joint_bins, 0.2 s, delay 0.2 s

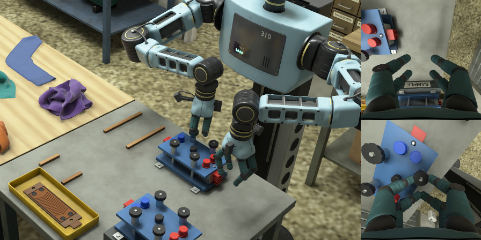R joints 69 20 -80 116 -107 101 62, 337 -2 108, -1 0 -100, -86 -51 1, 21, tips 17 -18 129, 19 19 131, -19 4 125, -19 -5 126. L joints 99 55 -102 111 -87 84 143, 447 211 144, 0 0 -100, 5 100 0, 38, tips 18 27 131, 19 -28 131, -19 -27 131, -19 27 131. Torso joints 745. Base. Camera 1441 819 1125, -63 -52 -58, -68 73 9

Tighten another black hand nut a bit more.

142 135 127 133 143 125 107 71 128 123 129 128 133 128 128 134 129 128 121 129 129 120 129 136 129 128 139 87 128 128 128 128 128 128 128 128 128 128 128 128 128 128 128 128
